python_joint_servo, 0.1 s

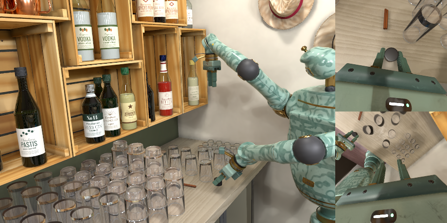R joints 132 -12 73 87 -8 148 35, 333 -463 439, 0 1 -100, -5 -100 -1, 33. L joints 91 -3 -109 86 -141 45 -137, 465 -197 46, 36 -58 -73, -85 -53 0, 33. Torso joints 364. Camera 1080 865 630, -34 -92 -21, -93 36 -6
right.servo_j([2.307, -0.205, 1.280, 1.511, -0.134, 2.582, 0.604])
right.gripper.move(0.033)
left.servo_j([1.581, -0.060, -1.898, 1.493, -2.465, 0.787, -2.399])
left.gripper.move(0.033)
torso.move(0.364)

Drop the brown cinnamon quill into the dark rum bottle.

right.servo_j([2.145, -0.265, 1.254, 1.584, -0.024, 2.617, 0.703])
left.servo_j([1.683, 0.049, -1.872, 1.630, -2.430, 0.866, -2.374])
left.gripper.move(0.027)
